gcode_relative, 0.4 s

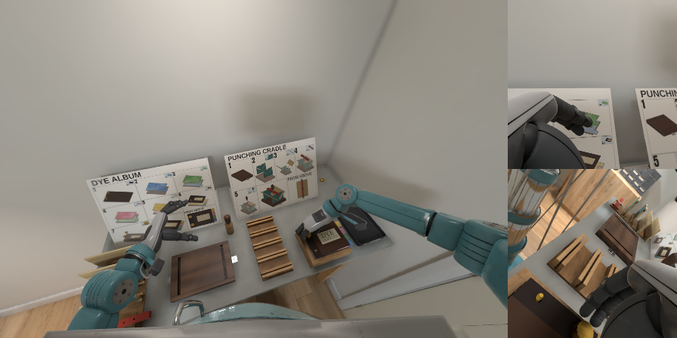R 371 -223 74, 1 -1 -100, -24 97 -1, 27, tips 15 26 124, 24 68 126, 6 68 125. L 360 191 230, 49 -60 -63, -87 -39 -31, 96, tips 15 12 123, 21 -106 124, 4 -106 125. Base. Camera 101 -3 716, 70 -2 -72, -3 -100 0

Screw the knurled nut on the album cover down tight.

T1 G91 G1 X-0.4 Y0.9 Z0.3 A0.0 B0.4 C48.3 S27.3
